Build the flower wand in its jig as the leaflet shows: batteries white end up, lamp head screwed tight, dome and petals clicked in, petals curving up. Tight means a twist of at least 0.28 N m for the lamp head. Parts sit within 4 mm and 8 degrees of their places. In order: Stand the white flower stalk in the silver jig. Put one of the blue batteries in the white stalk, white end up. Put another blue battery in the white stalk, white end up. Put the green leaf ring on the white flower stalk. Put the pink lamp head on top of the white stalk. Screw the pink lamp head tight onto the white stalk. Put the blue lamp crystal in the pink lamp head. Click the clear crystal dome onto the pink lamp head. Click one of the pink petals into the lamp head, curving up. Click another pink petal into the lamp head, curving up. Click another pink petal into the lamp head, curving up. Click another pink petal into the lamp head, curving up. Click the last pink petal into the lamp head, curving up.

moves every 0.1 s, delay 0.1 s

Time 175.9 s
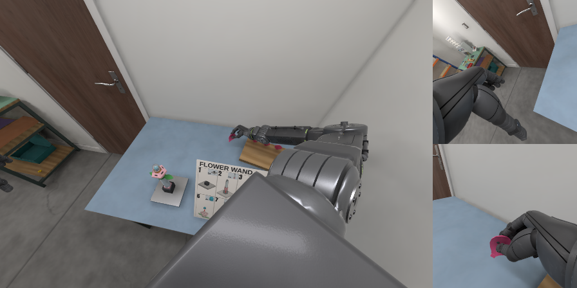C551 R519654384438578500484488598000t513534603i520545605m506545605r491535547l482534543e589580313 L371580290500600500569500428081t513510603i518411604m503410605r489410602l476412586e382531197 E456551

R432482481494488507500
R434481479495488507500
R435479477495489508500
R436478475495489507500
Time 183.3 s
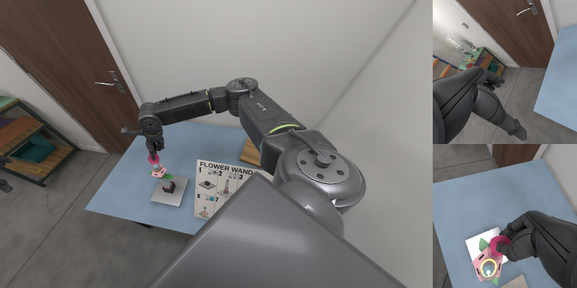C551 R434625330499582443464553577000t513534603i520545605m506545605r492536547l482535542e519564344 L372580290500600500569500428081t513510603i518411604m503410605r489410602l476412586e383531196 E456551

Rt500499500i499501500m500501500
R501498500i498502500
R501496501t500499499i499502499m500502499
R501489506t500498499i499502499m500502499
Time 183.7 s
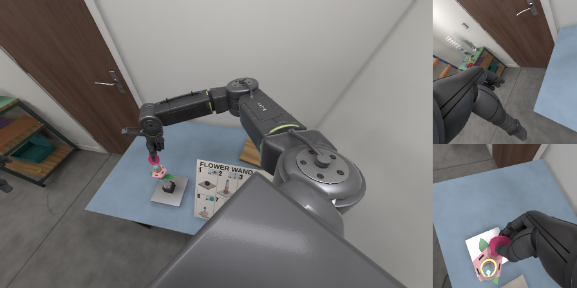C551 R435625330499582443464552577004t514531604i521547606m506547605r492536547l482535542e519564344 L372580290500600500569500428081t513510603i518411604m503410605r489410602l476412586e383531196 E456551

R504482513500501502500i499502500m500502500
R513482520500504509500t499492500i500509500m500508500r500499503l500499503e527492505
R525489526500509517500t499492501l500499502
R543501532502514520500i500506500r500498506l501498504
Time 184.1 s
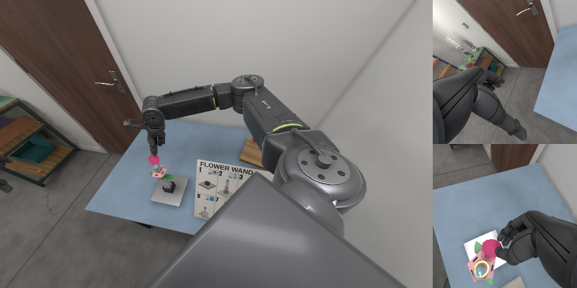C551 R437620335493582444463550578013t513526603i520553605m506552605r492536548l482535544e523562345 L372580290500600500569500428081t513510603i518411604m503410605r489410602l476412586e383531197 E456551

R558512535503517518500r500500503l500499502
R568520536504518513500m500501501r500500503l501498503
R571523535505517508500r500500502l501499502
R571525534507517504500l501499502
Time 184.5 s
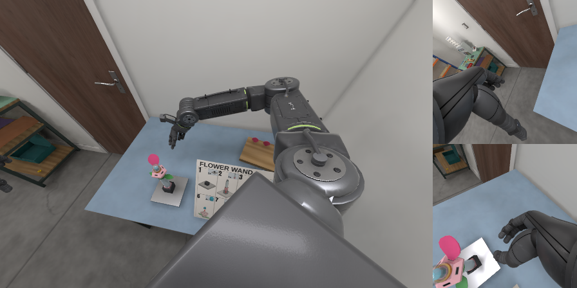C551 R457625348464580453472539588022t512522604i520557605m506556605r492535553l482532548e553564342 L371579290500600500569500428081t513510603i518411604m503410605r489410602l476412586e382531196 E456551

R571524533508516500500r500500502
R571524532509516497500l500500501
R572523531510516494500r500500501
R572522530510515492500r500499501
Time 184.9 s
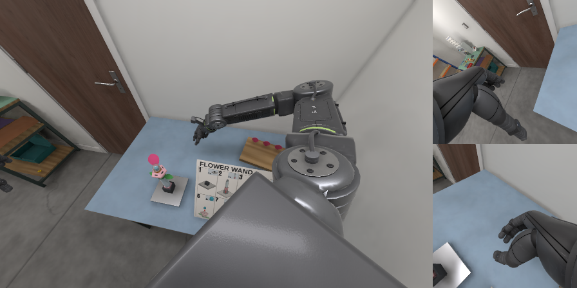C551 R481634360458585468490530595022t512522604i520557605m506556606r492534555l482532549e571562335 L371580290500600500569500428081t513510603i518411604m503410605r489410602l476412586e382531197 E456551

R572521529510515490500l500501501
R572520529511515488500
R572520529511515486500
R572519528511514485500
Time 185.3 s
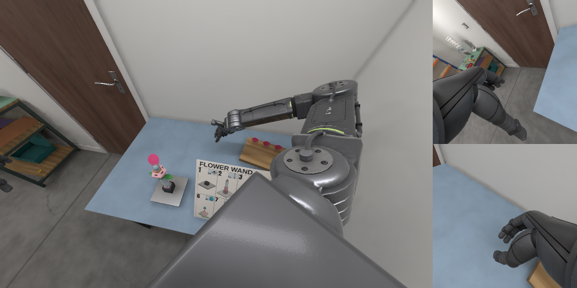C551 R502640370464592484507520598022t512522604i520557605m506556606r492534556l482533550e578559331 L371580290500600500569500428081t513510603i518411604m503410605r489410602l476412586e382531197 E456551

R572519528511514484500
R572519526512514483500
R572519526512514482500
R572519525513514481500
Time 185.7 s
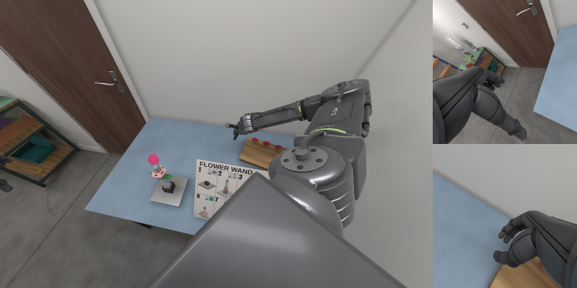C551 R531648381482598502527503596022t512522604i520557605m506556606r492534556l482533550e583557327 L371580290500600500569500428081t513510603i518411604m503410605r489410602l476412586e382531197 E456551

R570520524514514481500
R562521521514512482500
R552524517514509484500e486515510
R535525511511505488500e482519511
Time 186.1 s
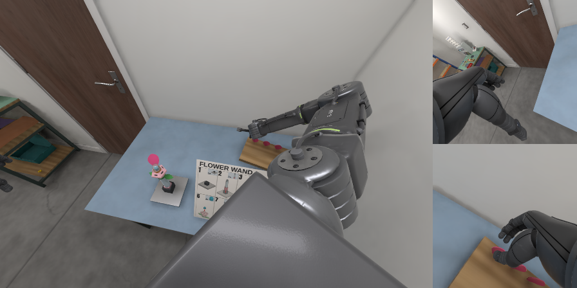C551 R551655388502599516538484591022t512522604i520557605m506556606r492534556l482533550e582559327 L371580290500600500569500428081t513510603i518411604m503410605r489410602l476412586e382531197 E456551

R519523507507503492500
R507516503
R501509500
hold
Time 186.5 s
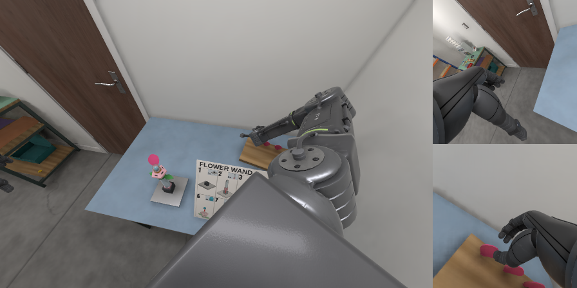C551 R559663391511597524540474588022t512522604i520557605m506556606r492534556l482533550e577565330 L371580290500600500569500428081t513510603i518411604m503410605r489410602l476412586e382531197 E456551

hold
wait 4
R499499499
hold
hold
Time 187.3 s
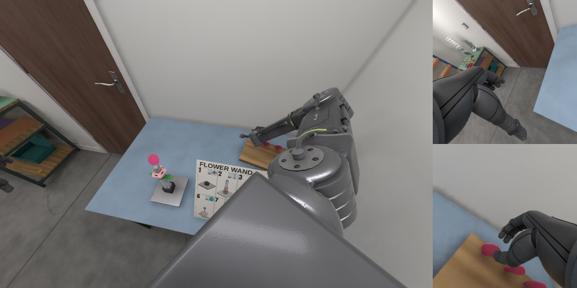C551 R558663391511596524540474588022t512522604i520557605m506556606r492534556l482533550e577566330 L371580290500600500569500428081t513510603i518411604m503410605r489410602l476412586e382531197 E456551

hold
R501506500501499500500
R502513502502498500500
R503517503
R503517503t500502500i500497500m499496499
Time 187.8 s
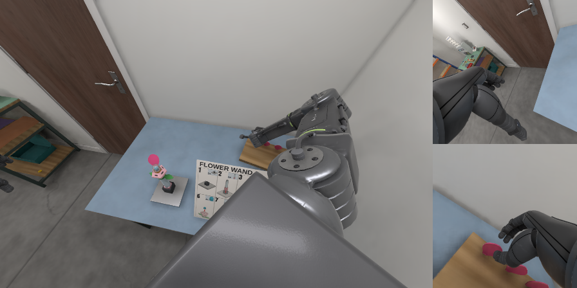C551 R558665392511596524539473588022t512522604i520557605m506556606r492534556l482533550e576567331 L371580290500600500569500428081t513510603i518411604m503410605r489410602l476412586e382531197 E456551

R502513502t500504501i500495500m499494500
R501509501i500495500
R501505500t500504500i500495500m500495500
R500503500t500506500i500495500m500494500
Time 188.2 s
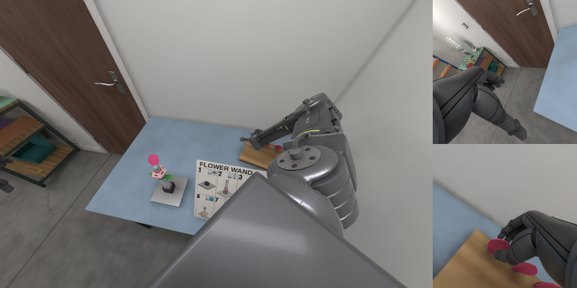C551 R559671393511596525538472588014t513525605i520552605m505551606r492534556l482533550e573571332 L371580290500600500569500428081t513510603i518411604m503410605r489410602l476412586e382531197 E456551

Rt500506500i500495500m500494500
Rt500505500i500495500m500495500
Rt500506500i500494500m500499500
Rt500503499i500497500m500498499
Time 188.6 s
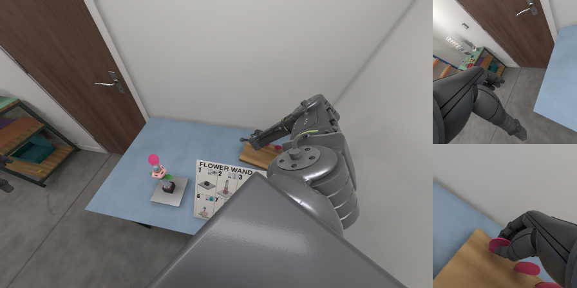C551 R559671393511596525538472588003t513530605i520547606m505546606r492534556l482533550e572572332 L371580290500600500569500428081t513510603i518411604m503410605r489410602l476412586e382531197 E456551

Rt502517493i498493496m500491495r500500499l500500499
Rt504530483i496486492m499484490r500500497l500500498
R501496499t506538475i495482489m498480487
R501489499t506536477l501500498
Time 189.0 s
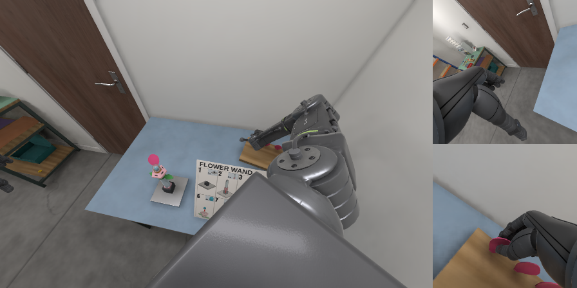C551 R559671393511596525538472588000t513533604i520545605m505545605r492534554l482533549e572572332 L371580290500600500569500428081t513510603i518411604m503410605r489410602l476412586e382531197 E456551

R500478498i495481490r500500498l501500498
R499465498499500501500r500500498
R499460497495504506500r500500498l500500498
R497463496489511515500
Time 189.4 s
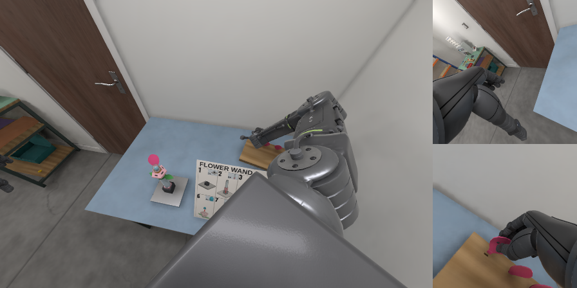C551 R559664393511596525539473588000t513534604i520545605m505545605r492533551l483533547e578565330 L371580290500600500569500428081t513510603i518411604m503410605r489410602l476412586e382531197 E456551

R494470493484516524500t505535478r500500498l500500498
R489473490481517530500
R485473487481516534500
R481473484483515536500r500501498l500501499
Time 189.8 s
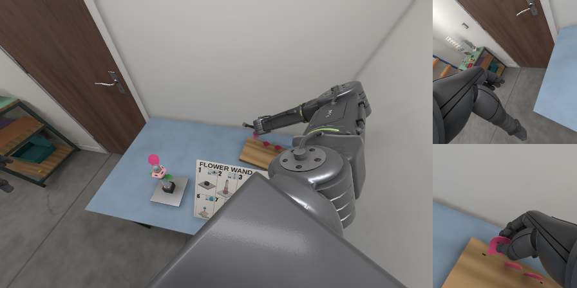C551 R557655391492599510555496583000t513534604i520545605m505545605r492533550l482533545e583558327 L371580290500600500569500428081t513510603i518411604m503410605r489410602l476412586e382531197 E456551

R478473482485514537500
R475474479487513538500e519487482
R472474478488513539500
R468476476490513539500
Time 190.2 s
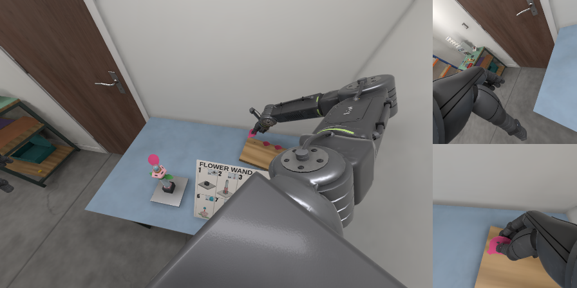C551 R549646385452588497561535571000t513534604i520545605m505545605r492534548l482534544e589552321 L371580290500600500569500428081t513510603i518411604m503410605r489410602l476412586e382531197 E456551

R463477476490513538500r499501499l500501499
R458478475491512536500
R450480474489511534500
R443482472488509532500
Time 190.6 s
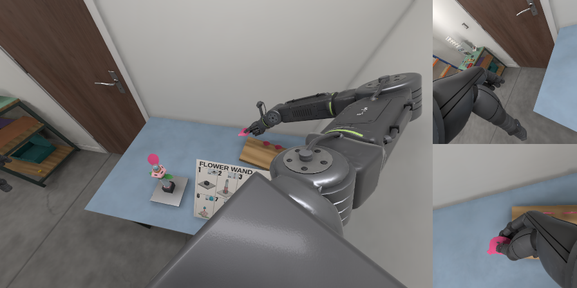C551 R536637377419559499548567557000t513534604i520545605m505545605r491535547l482535543e593548316 L371579290500600500569500428081t513510603i518411604m503410605r489410602l476412586e382531197 E456551

R436483472486504528500
R431484472484499523500
R428485473482492517500
R426485473481486511500
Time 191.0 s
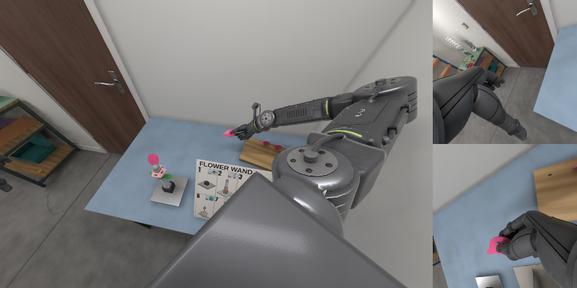C551 R512629368404526497523589540000t513534604i520545605m505545605r491535547l482535543e591552319 L371579290500600500569500428081t513510603i518411604m503410605r489410602l476412586e382531197 E456551

R426485472481481505500
R427484471482478498500e459513536
R430483469484476490500e452508538
R434482468488476482500e444502538
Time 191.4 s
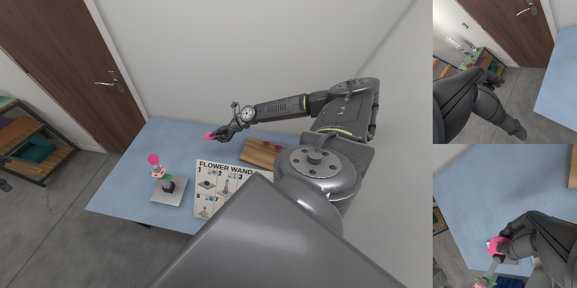C551 R490625359405518475512596525000t513534604i520545605m505545605r491535547l482535543e583556327 L371579290500600500569500428081t513510603i518411604m503410605r489410602l476412586e382531197 E456551

R440483467495478475500e436496537
R445484466502480469500e429489534
R451487465511483467500
R456490465518486468500
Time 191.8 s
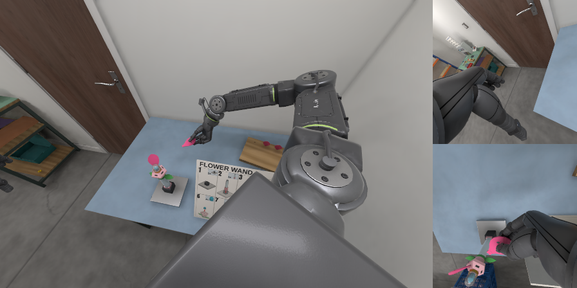C551 R467620346425541447534591522000t513534604i520545605m505545605r491535547l482535543e557554342 L371580290500600500569500428081t513510603i518411604m503410605r489410602l476412586e382531196 E456551

R462493467523489472500
R468497469524491476500
R474501472521492482500e435481502
R479505476516494488500e442481497
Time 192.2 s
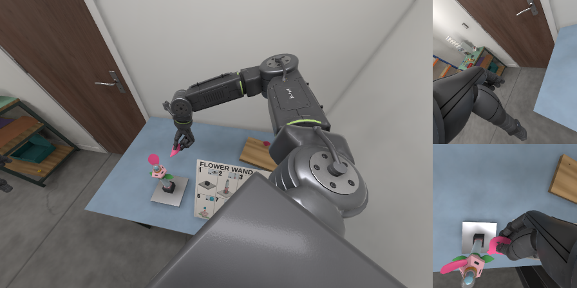C551 R456620336451574453556567548000t513534604i520545605m505545605r491535547l482535543e533548346 L372580290500600500569500428081t513510603i518411604m503410605r489410602l476412586e383531196 E456551

R484507481511496493500e457486496
R488508486e470493496
R493506491
hold
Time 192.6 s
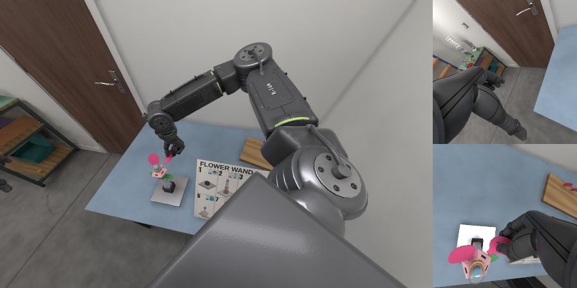C551 R450622330460583461559556558000t513534604i520545605m505545605r491535547l482535543e522544345 L372580290500600500569500428081t513510603i518411604m503410605r489410602l476412586e383531197 E456551

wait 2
R501500499
hold
R502500499
hold
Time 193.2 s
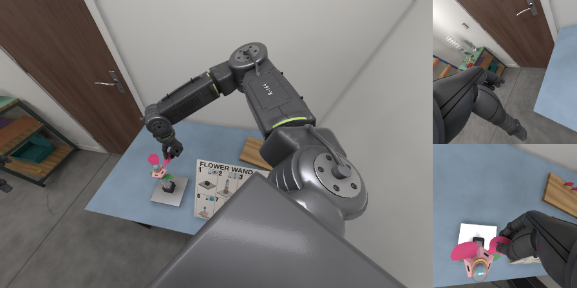C551 R449623330460583461559556558000t513534604i520545605m505545605r491535547l482535543e521544345 L372580290500600500569500428081t513510603i518411604m503410605r489410602l476412586e383531197 E456551

R502500500
hold
hold
hold
R499500498501497501500
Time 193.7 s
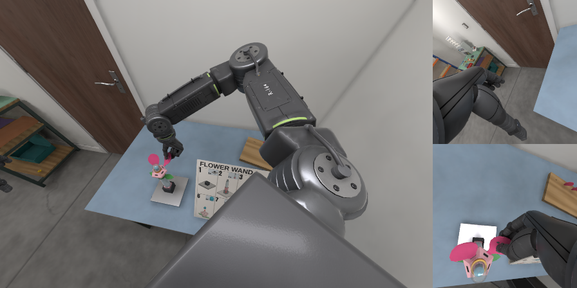C551 R450623330460583461559556558000t513534604i520545605m505545605r491535547l482535543e521544345 L372580290500600500569500428081t513510603i518411604m503410605r489410602l476412586e383531196 E456551

R497501497501494502500
R497501497501494503500
hold
hold
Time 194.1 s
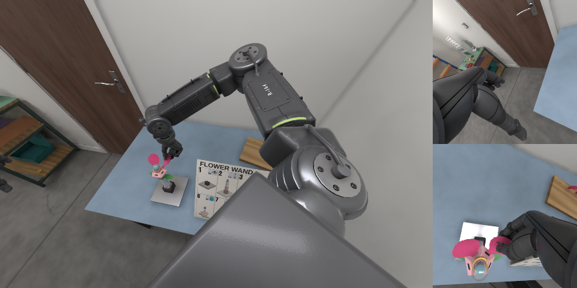C551 R449624329460582460554557562000t513534604i520545605m505545605r491535547l482535543e521545345 L372580290500600500569500428081t513510603i518411604m503410605r489410602l476412586e383531197 E456551

hold
R501500499
R500501499501499500500
R499502498
R498503497
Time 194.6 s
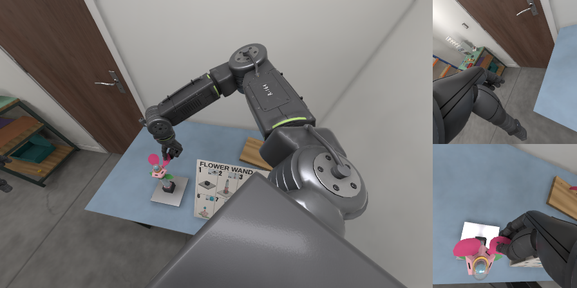C551 R448624329460582460554557563000t513534604i520545605m505545605r491535547l482535543e521545345 L372580290500600500569500428081t513510603i518411604m503410605r489410602l476412586e383531196 E456551

R498503497
R499503497
hold
hold
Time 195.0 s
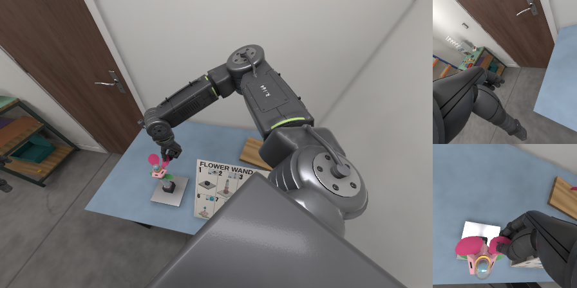C551 R448625328461583460553556563000t513534604i520545605m505545605r491535547l482535543e520545345 L372580290500600500569500428081t513510603i518411604m503410605r489410602l476412586e383531197 E456551

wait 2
R498501496
R496502494500501500500t505534479i495480489r500501500
R494503492
R494504492
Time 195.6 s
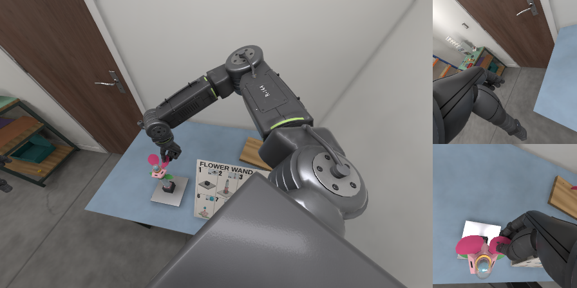C551 R447625328460583460553556563000t513534604i520545605m505545605r491535547l482535543e519546345 L372579290500600500569500428081t513510603i518411604m503410605r489410602l476412586e382531197 E456551

R494505493
R494506493
R494506493
R495506493500500499500t506536477i496482490
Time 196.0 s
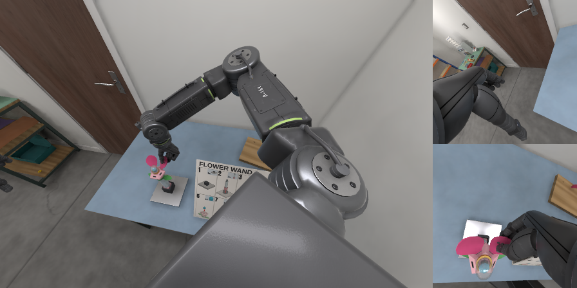C551 R445626326460583460554556563000t513534604i519545605m505545605r491536547l482535543e516546344 L371579290500600500569500428081t513510603i518411604m503410605r489410602l476412586e382531197 E456551

hold
hold
R499505497
R502503500
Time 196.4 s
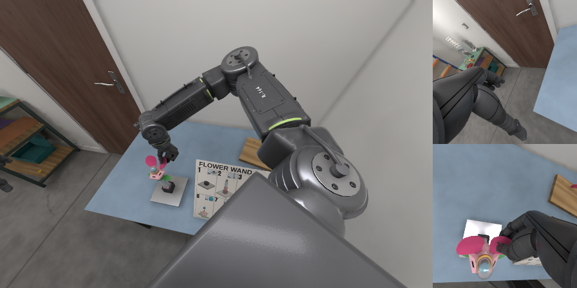C551 R444626326460583460554556563000t513534604i520545605m505545605r491536547l482535543e515546344 L371579290500600500569500428081t513510603i518411604m503410605r489410602l476412586e381531197 E456551

R504501503
R506500504
R506499504
R505498503
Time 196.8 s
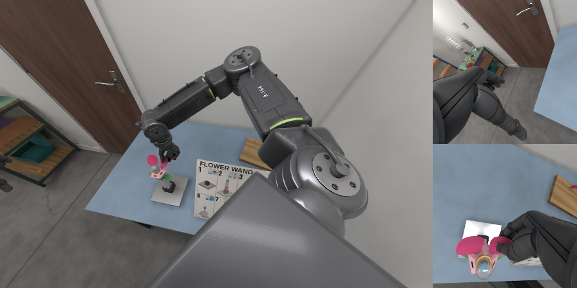C551 R447625327461583460554556563000t513534604i520545605m505545605r491536547l482535543e519546345 L371580290500600500569500428081t513510603i518411604m503410605r489410602l476412586e383531197 E456551

hold
R502497501
hold
hold
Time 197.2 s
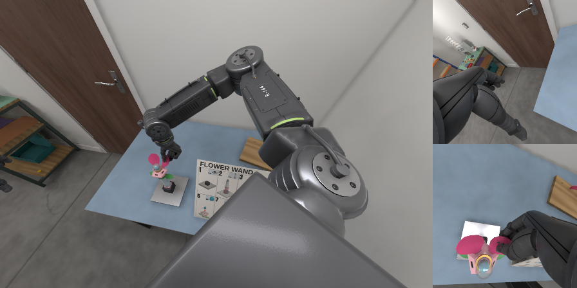C551 R447625328461583460554556563000t513534604i520545605m505545605r491536547l482535543e520546345 L372579290500600500569500428081t513510603i518411604m503410605r489410602l476412586e383531196 E456551

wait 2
R501500499
R501501498500499501500t504528484i497486493m499485491
Rt501510496i499495498m500495497
R502499499t500499500i499501500m500501500
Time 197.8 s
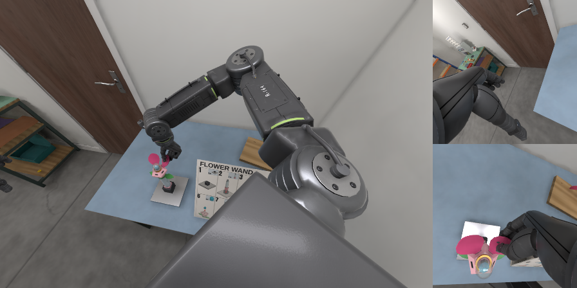C551 R447625328461583460554556563000t514533604i523545605m505545605r491536547l482535543e520546345 L372580290500600500569500428081t513510603i518411604m503410605r489410602l476412586e383531196 E456551

R502498500
R503496501t500499500i498502500m500501500
R506489504t500498500i499502500m500502500e504493500
R510483508499500501500m500502499e513490501
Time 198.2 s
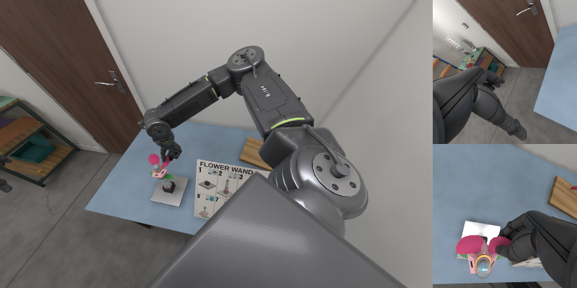C551 R448625328460583460553556563004t513531604i520548605m505547606r491536547l482535543e521545345 L372580290500600500569500428081t513510603i518411604m503410605r489410602l476412586e383531196 E456551

R514481512493502505500t500492500i500508500m500508499r500500502l500498502
R518485514485503510500t500492500m500508500r500499503l501498503
R525494516476506516500r500498506l501498505
R533503518471508522500m500503500
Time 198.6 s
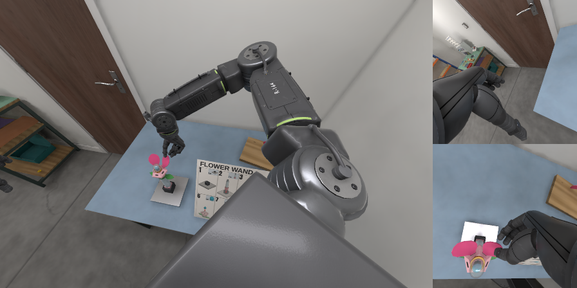C551 R452619332454575453551566556018t513524604i520555605m505555605r491535549l482533545e534546346 L372580290500600500569500428081t513510603i518411604m503410605r489410602l476412586e383531197 E456551

R544510522473510526500r500500503
R554514524478513527500r500500502l500500501
R564516525486515525500r500500502l500500502
R570517525493516521500
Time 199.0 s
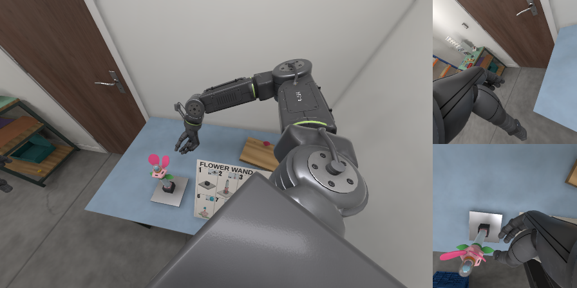C551 R466621338430542442532591527022t513522604i520556605m505557605r492534554l482533548e562555340 L372580290500600500569500428081t513510603i518411604m503410605r489410602l476412586e382531196 E456551

R573517524500516515500
R574517522505515509500
R575515521509513503500
R575514520511511498500
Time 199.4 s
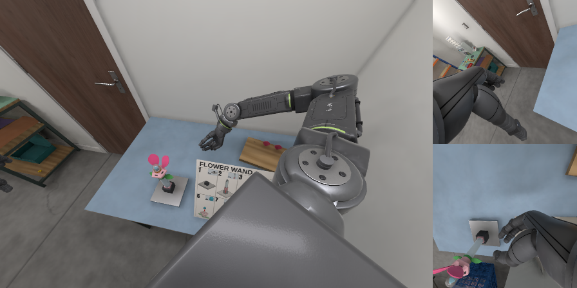C551 R490627347415528456520595522022t513522604i520556605m505557605r492534555l482533550e583556327 L371580290500600500569500428081t513510603i518411604m503410605r489410602l476412586e382531197 E456551

R575513519512508493500
R574512519513506489500e530494466 Le500500502
R574512519513502484500
R572511519514500480500
